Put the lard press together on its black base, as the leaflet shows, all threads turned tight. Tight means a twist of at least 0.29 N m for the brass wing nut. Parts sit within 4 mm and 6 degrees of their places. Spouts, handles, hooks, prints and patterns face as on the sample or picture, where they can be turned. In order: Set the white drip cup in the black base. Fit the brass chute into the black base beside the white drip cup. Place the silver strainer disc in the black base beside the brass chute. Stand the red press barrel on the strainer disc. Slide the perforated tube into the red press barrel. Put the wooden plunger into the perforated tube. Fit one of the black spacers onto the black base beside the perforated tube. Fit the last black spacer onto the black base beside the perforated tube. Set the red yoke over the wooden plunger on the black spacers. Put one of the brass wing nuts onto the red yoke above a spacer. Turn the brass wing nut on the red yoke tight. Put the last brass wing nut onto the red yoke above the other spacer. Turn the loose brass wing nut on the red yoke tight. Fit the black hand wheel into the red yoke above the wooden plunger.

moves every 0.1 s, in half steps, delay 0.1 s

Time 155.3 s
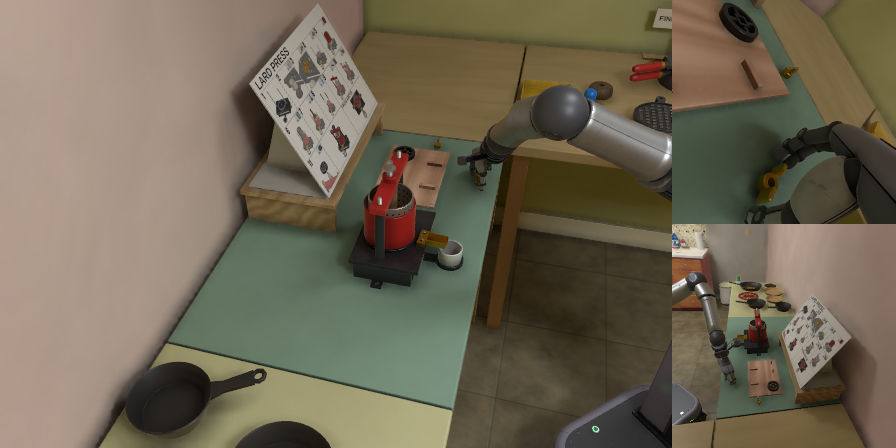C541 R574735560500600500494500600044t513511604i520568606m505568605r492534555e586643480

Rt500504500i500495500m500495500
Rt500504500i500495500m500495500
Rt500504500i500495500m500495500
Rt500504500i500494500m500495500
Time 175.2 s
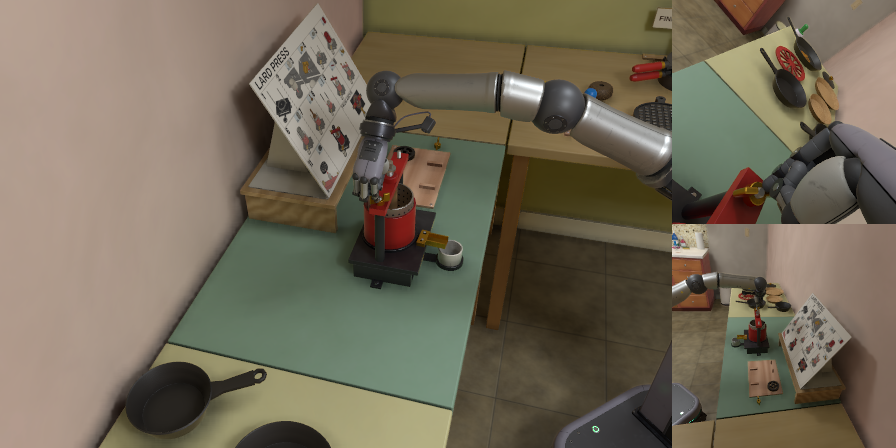C541 R507687481500600500462500408000t518537568i515536603m505537562r492534556e585646488

R499500522i500498499
hold
hold
Ri500497499
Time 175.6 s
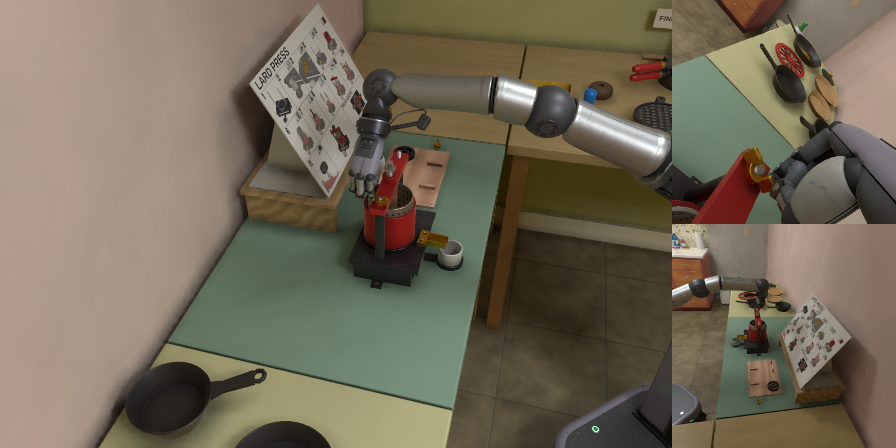C541 R506687484500600500462500408000t518537568i515538603m505537562r492534556e584648489

hold
Ri501496498
R506498506
R510498515
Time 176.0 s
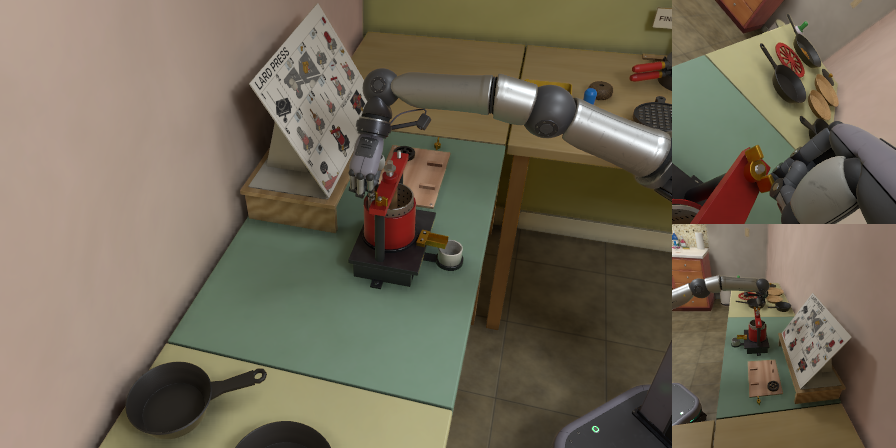C541 R506688484500600500462500408000t518537568i515537603m505537562r492534556e584648490

R514496522
R520496520
R523496514i500496499
R527496505
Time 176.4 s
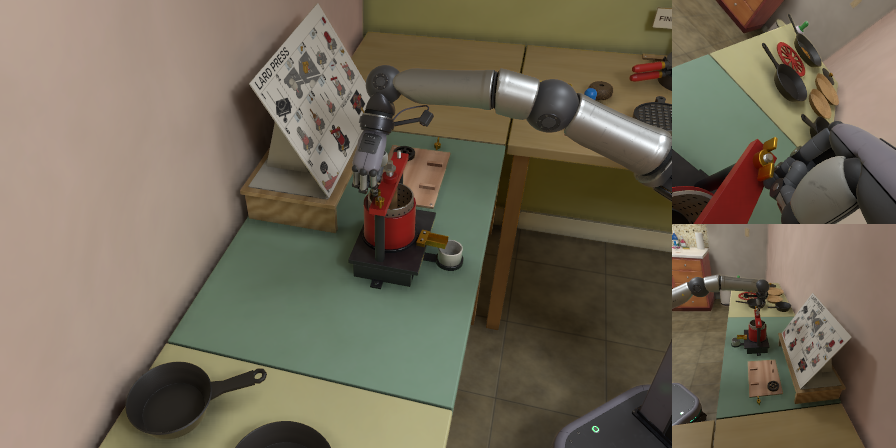C541 R509688488500600500462500408000t518537568i515536603m505537562r492534556e586644491

R523496499i501496498
Ri500497498
R509498499
hold
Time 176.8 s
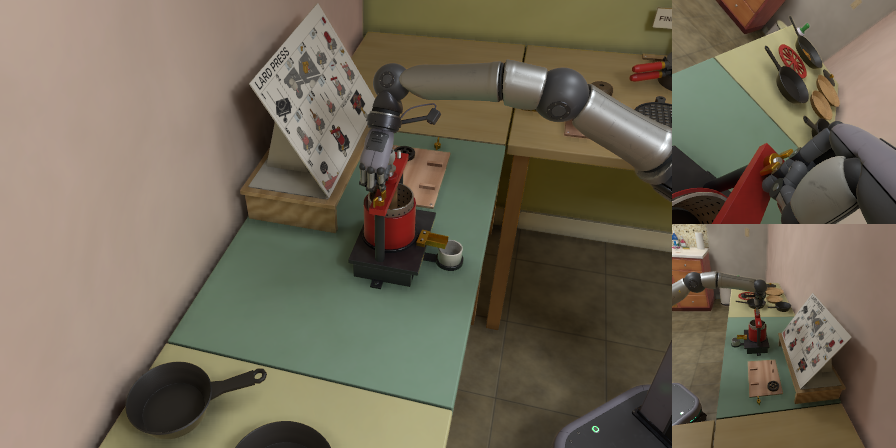C541 R511687488500600500462500408000t518537568i516533601m505537562r492534556e588640490

hold
R511500495
R520500490
R523500483e514472481
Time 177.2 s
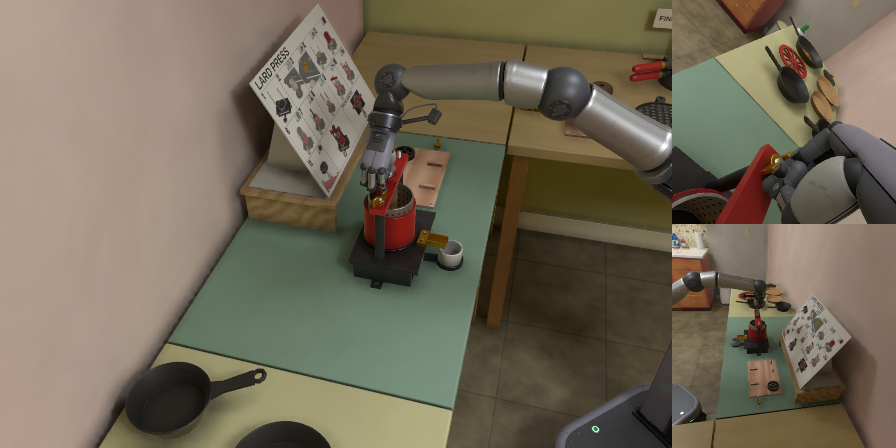C541 R512687488500600500461500408000t518537568i516533601m505537562r492534556e589638490

R522500479
R516500476i499501501
R510502475
R504502481
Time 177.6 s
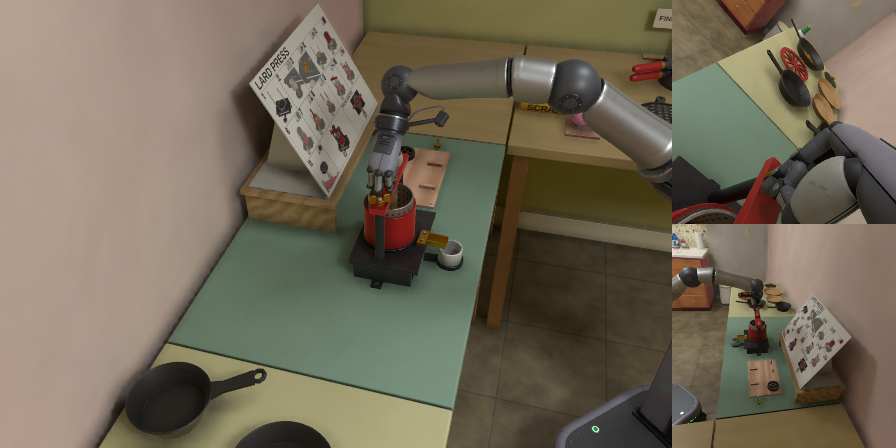C541 R515687485500600500462500408000t518536568i516530600m505537562r492534556e591635486

Ri499503501
Rt500501500i499504502
hold
Ri498506503
Ri498506503
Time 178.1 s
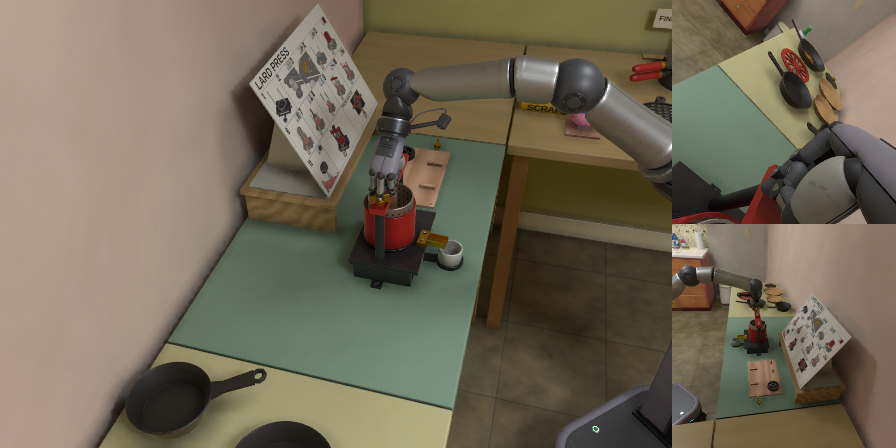C541 R515687484500600500462500408000t518536568i516531601m505537562r492534556e592634486

Ri498507503
Ri498508503
R494500487i497509503
R492500479i497509503
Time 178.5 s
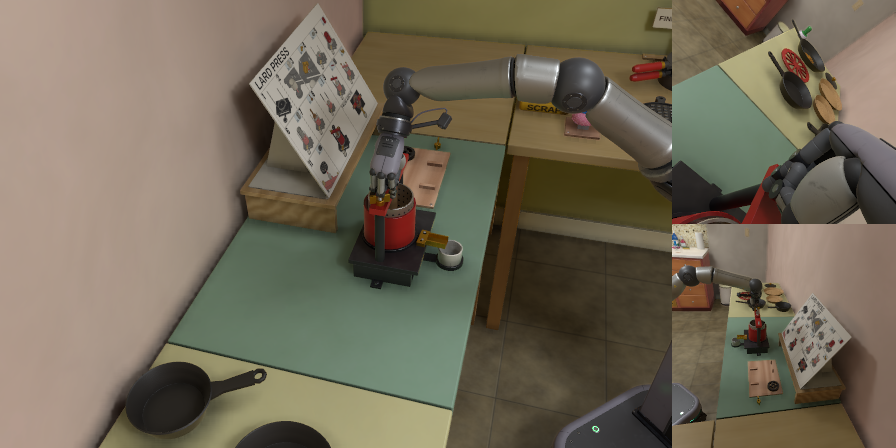C541 R516687484500600500462500408000t518536568i516533602m505537562r492534556e592634486

R486498474i497510503
R480498472i497511503
R479498478i497512504
Ri496514504
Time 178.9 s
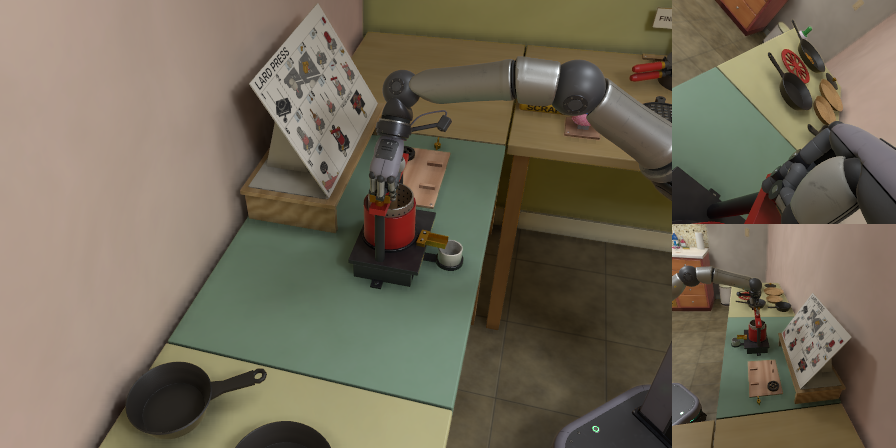C541 R515687481501600500462500408000t518535568i516532601m505537562r492534556e591635485

Ri496515504
Ri496517505
Ri495518505
R486498497501502502500i495519505
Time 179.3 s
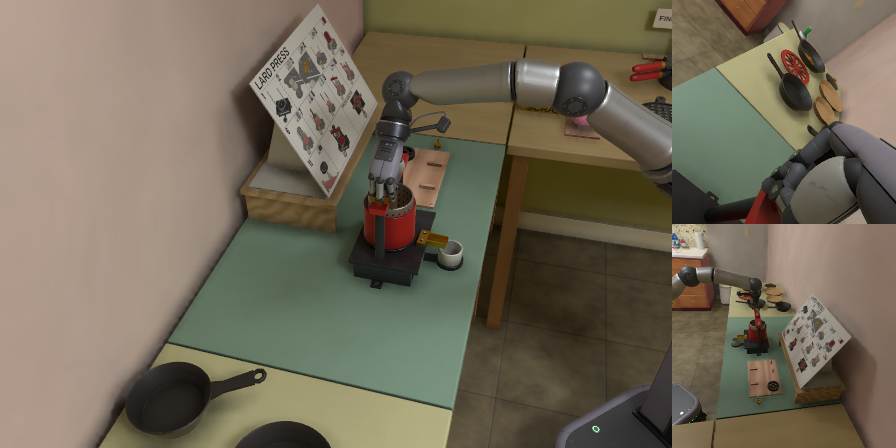C541 R515687481501600500462500408000t518535568i516532601m505537562r492534556e591635484

R495492508501516502500i495520505
R505488518501530502500i495521505
R505488518501542502500i495520504
R500490512499546503500
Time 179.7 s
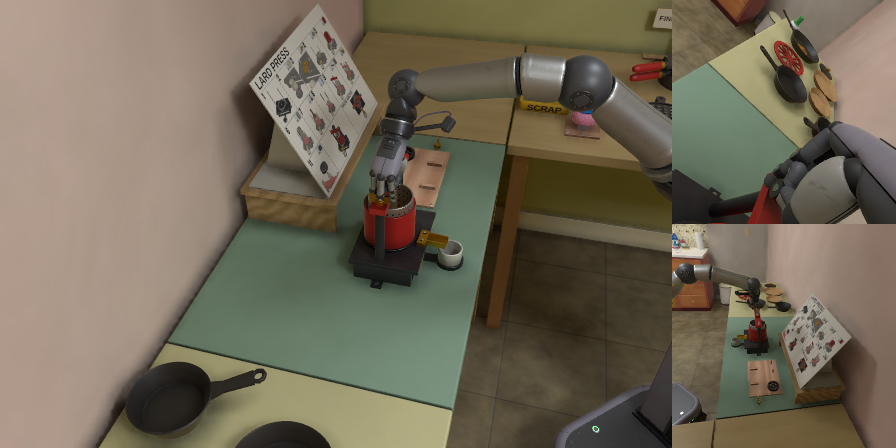C541 R517687482501600500449501414000t518537568i514542605m505537562r492534556e595630483

R496492505499548503500i496514502e525472468
R493492504499548503500i496512501
R490492504501548502500i497510501
R490492504501548502500
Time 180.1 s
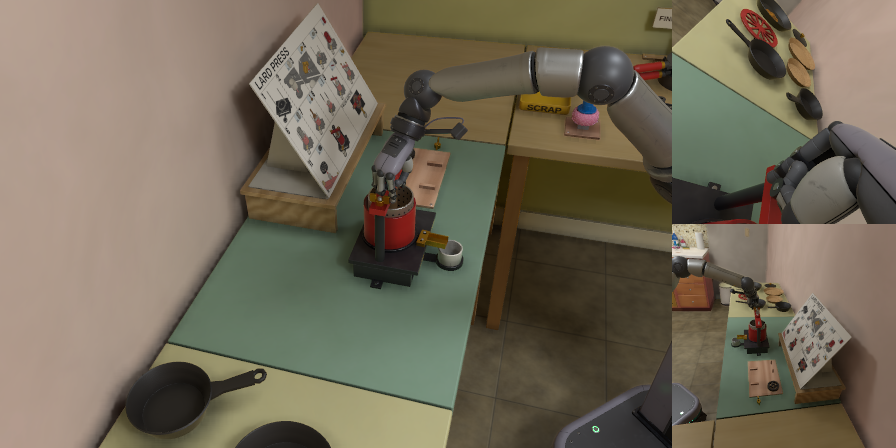C541 R517686482501600500427501431000t518537568i514544606m505537562r492534556e599625477

R490492506502548503500i497509501
R491492508502548503500i497509501
R492492510502550503500i497508501
R492492510499550503500
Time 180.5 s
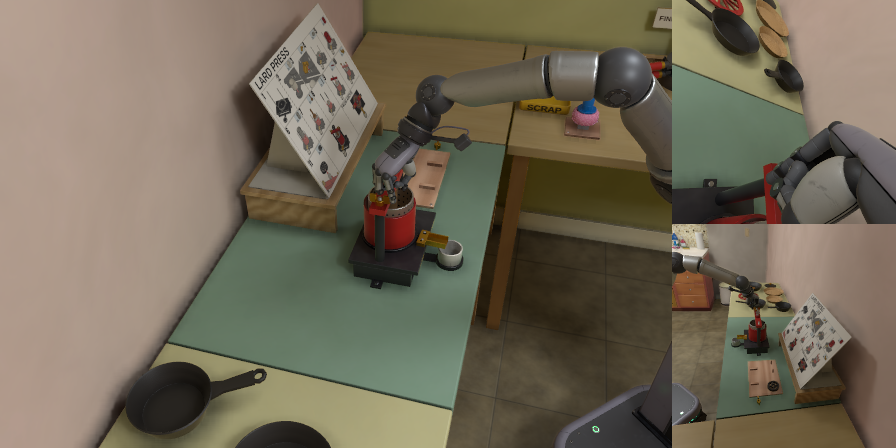C541 R517687482501600500411501454000t518537568i514542605m505537562r492534556e603623470

R493492511499550503500i497508501
R494492513500548504500e510506444
R494492513502548503500e508512441
R496492512502548503500i497509502
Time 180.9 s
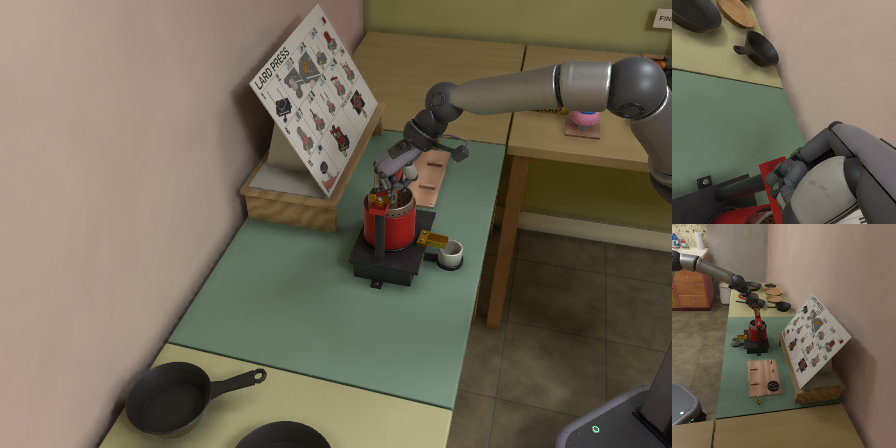C541 R517687482501600500402501481000t518537568i514540605m505537562r492534556e605624461

R496492509501550502500
R498494504501548502500i497509502
R496502500500548500500
R494508499500548500500i498505501
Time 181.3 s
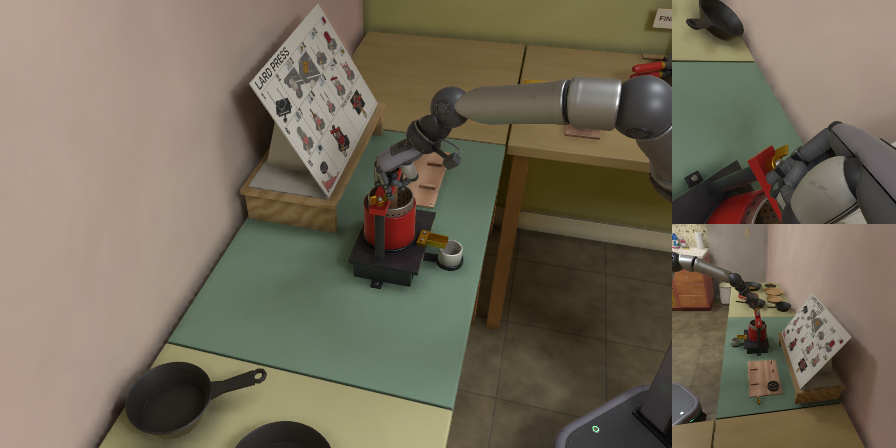C541 R517686483500600500401500510000t518537568i514544606m505537562r492534556e605627451

R492508495500548500500
R492506491501546502500i498504501
R493502488501546502500i498503501
R493500485501546502500
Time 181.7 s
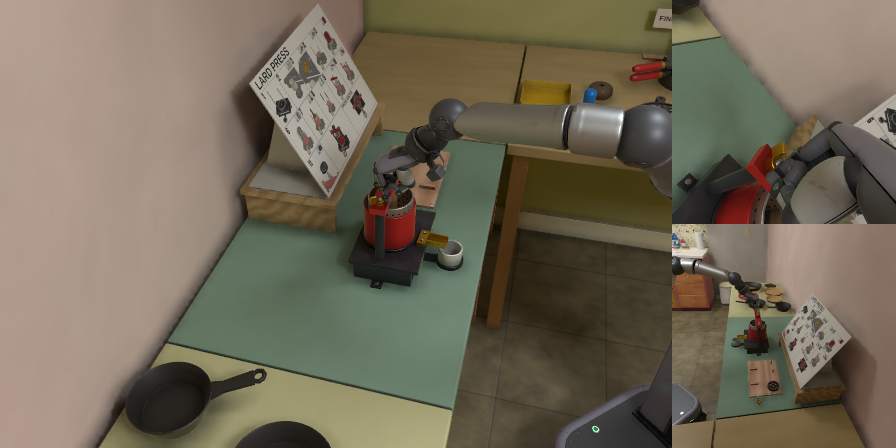C541 R515687482500600500408500538000t518537568i514544606m505537562r492534556e604635442

R491498486500546500500i498503500
R493498488500546500500
R494498490500546500500i498502500e481552477
R492498491500546500500i499500500
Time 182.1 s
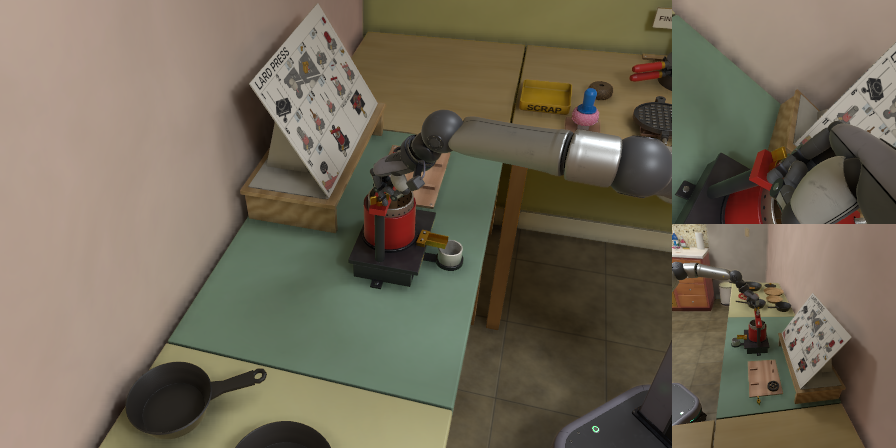C541 R514687480500600500422500563000t518537568i514545605m505537562r492534556e602643437

R492500491500546500500
R490500492500546500500i499499500
R491498494501546502500i500497500
R491498496501546502500i501496499
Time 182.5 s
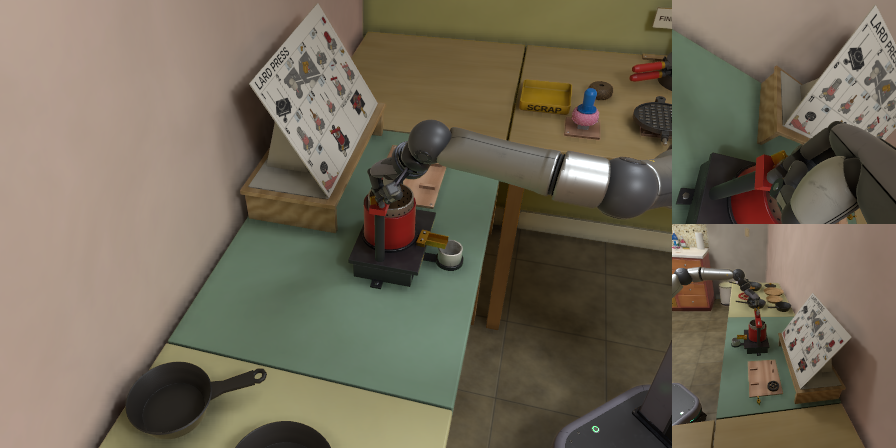C541 R512687478500600500443500582000t518537568i514544606m505537562r492534556e598650436

R491498496500546500500
R492498498500544500500
R494498499500530500500
hold
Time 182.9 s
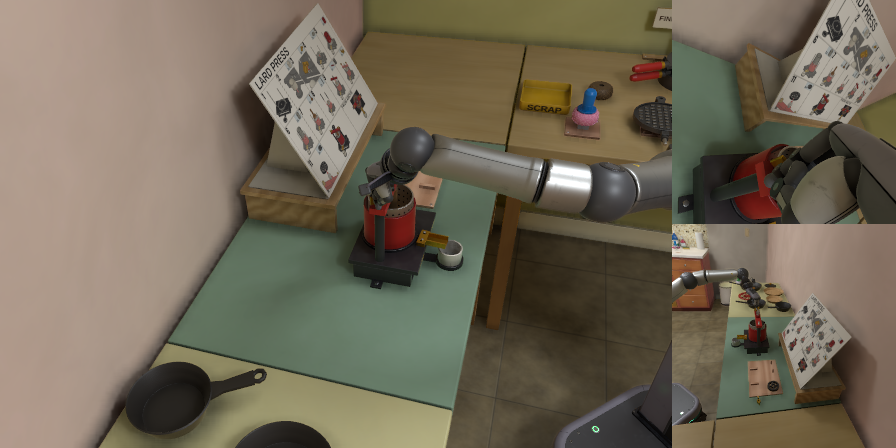C541 R510687478501600500466500594000t518537568i515539604m505537562r492534556e592655441

hold
hold
hold
R496498505
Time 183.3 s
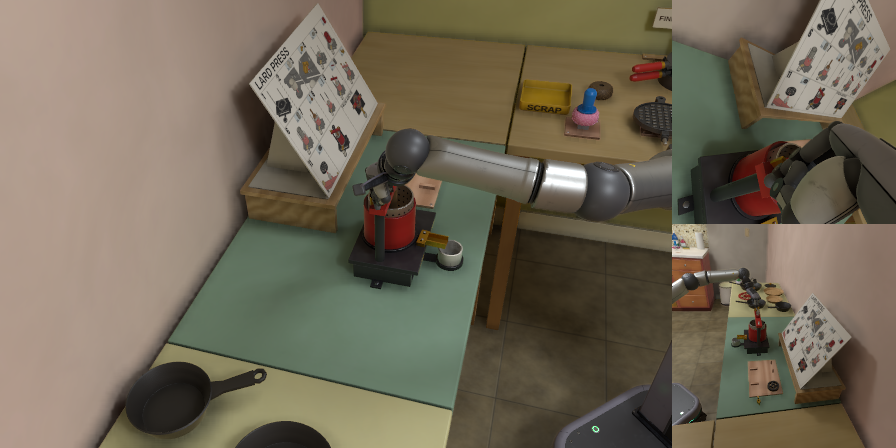C541 R510687478501600500467500594000t518537568i515539604m505537562r492534556e592655441

R490498511
R487498517
R488498519
R494498520i500501501
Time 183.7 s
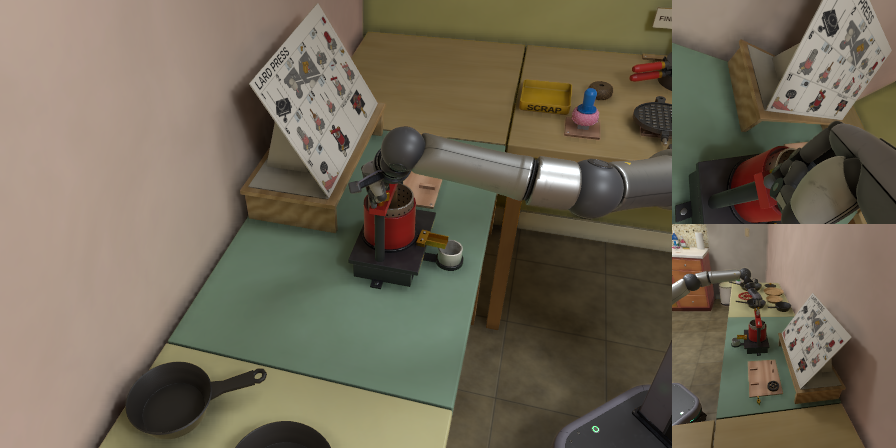C541 R508687480501600500467500594000t518537568i515536603m505537562r492534556e590655444

R496498524i499502501
R498500523
Ri498508503
R501500516i498510504
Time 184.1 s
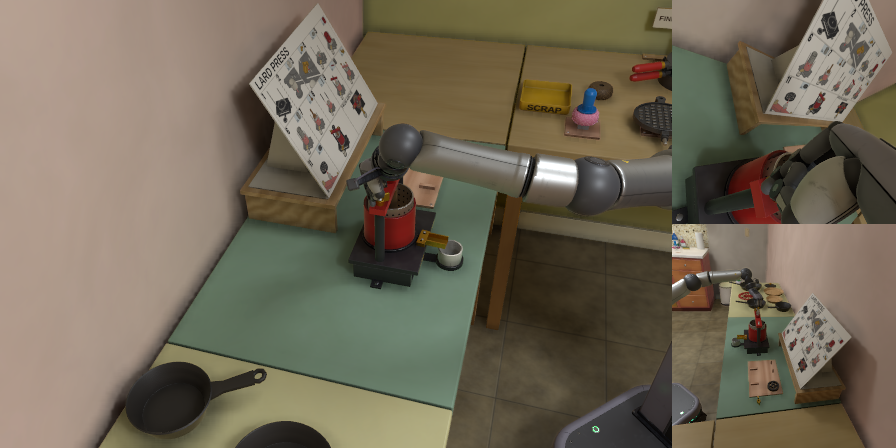C541 R507687481501600500466500594000t518536568i516530600m505537562r492534556e589655446

Ri498512505
Ri497514506
R502500511500500500500i497516507
R508494495500488500500i497517507
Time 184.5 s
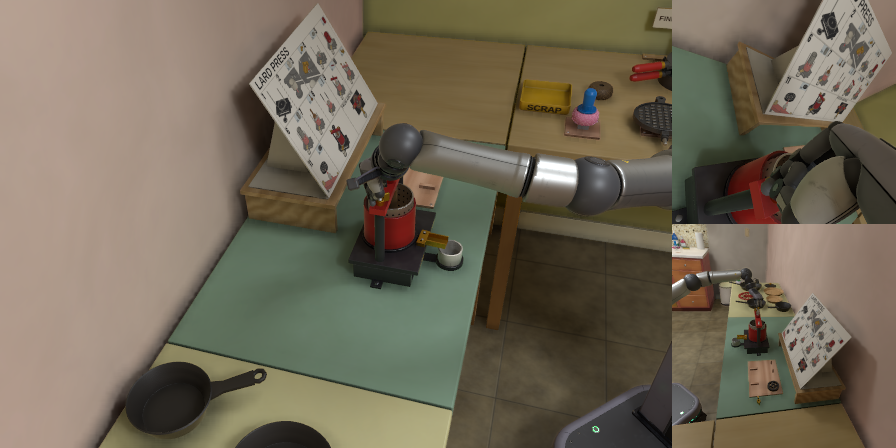C541 R507687481500600500466500594000t518536568i516530600m505537562r492534556e589655446

R513490480500472500500i497518507
R513490480500462500500i497518506e530484462
R511492488500458500500i497517504
R506494498500456500500
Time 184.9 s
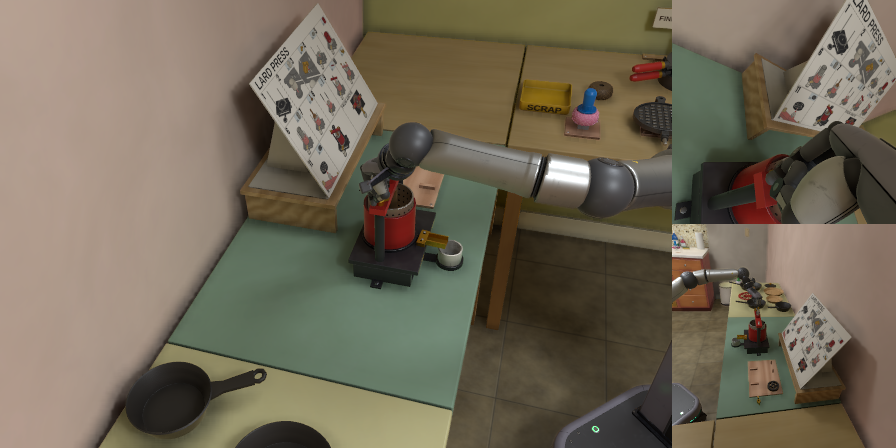C541 R509686479500600500449500586000t518537568i514545606m505537562r492534556e594652440

R504496502500456500500i498510501
R502498503500456500500i499506501
R501498502500456500500i499505501
R501498502500454500500i499504501
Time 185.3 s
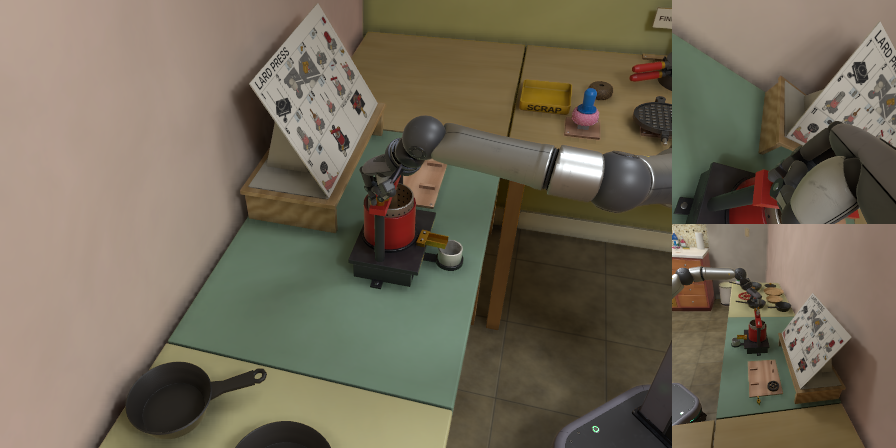C541 R509686479501600500428500569000t518537568i513547606m505537562r492534556e597647439

R501498502500454500500i499502500
R502498503498456501500i499501500
R501498502498456501500i499500500e510466520
R501498502501456502500
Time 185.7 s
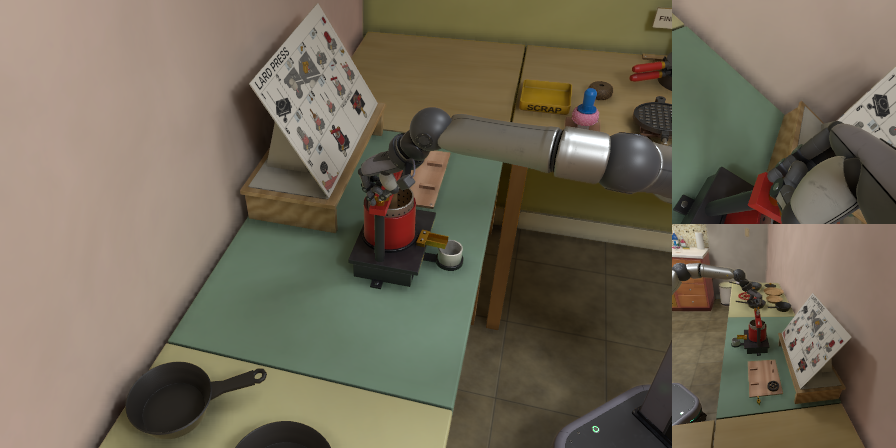C541 R509686479500600500411500546000t518537568i513546606m505537562r492534556e600640442

R503498501501456502500i500499500
R503498501500456500500
R503496501500456500500i501495499
R502498499500456500500i501495499
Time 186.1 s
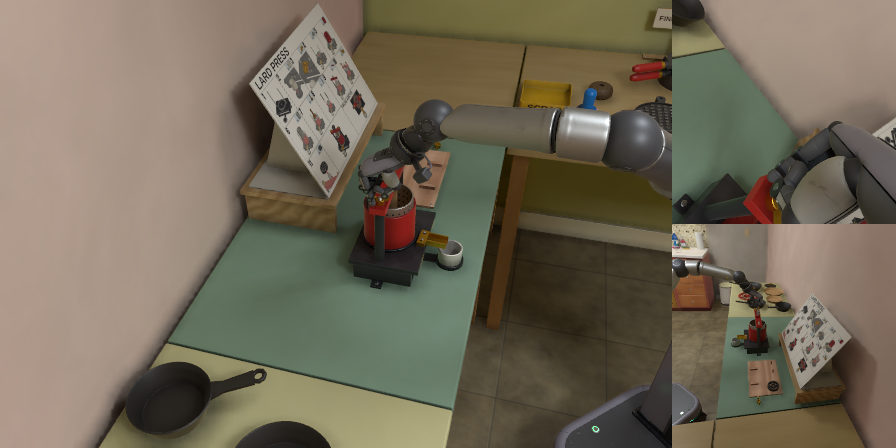C541 R509686479500600500402500521000t518537568i514545606m505537562r492534556e600634448

R502498499500456500500i501495499
R502498499500456500500
R503498501500456500500
R504502502500456500500e492488548
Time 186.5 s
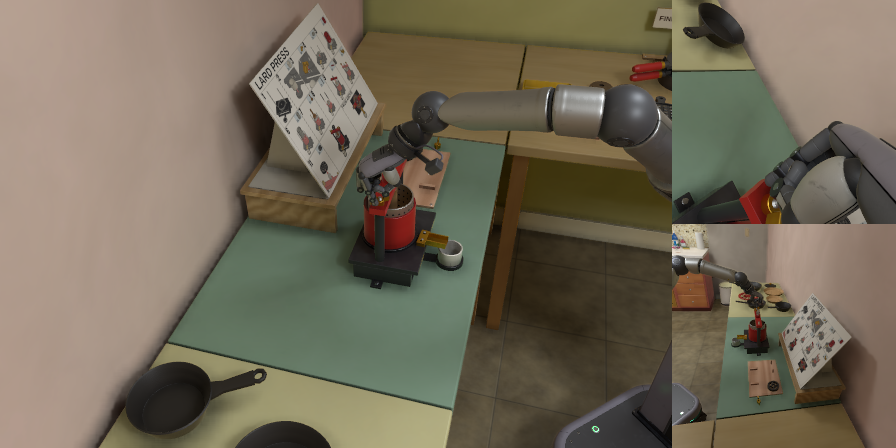C541 R509686479500600500400500494000t518537568i515540605m505537562r492534556e600629457

R503508505500460500500
R499508510
R496504512500494500500
R495498515500506500500
